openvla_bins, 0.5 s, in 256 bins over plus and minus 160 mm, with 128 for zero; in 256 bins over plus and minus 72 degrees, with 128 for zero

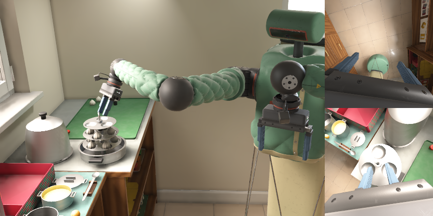R -264 17 1718, -37 93 4, -59 -27 76, 36. L 330 116 1061, 5 93 36, -84 -16 52, 110. Base. Camera 830, -5 -93 -36

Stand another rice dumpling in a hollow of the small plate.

116 105 195 133 130 123 110 128 128 128 128 128 128 255 128 128 128
